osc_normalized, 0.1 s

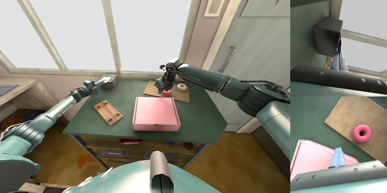R 605 -32 97, 28 20 -94, 62 -79 2, 0. L 695 401 83, 92 -39 -4, 4 -2 100, 0. Base. Head 6 41. Camera 114 10 482, 75 9 -66, 11 -99 0

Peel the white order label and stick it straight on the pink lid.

[-0.110, 0.049, 0.027, 0.004, -0.035, -0.033, 1.00, -0.030, -0.029, 0.040, 0.000, 0.000, 0.000, 0.99, 0.000, 0.000, 0.000, 0.000, 0.000]
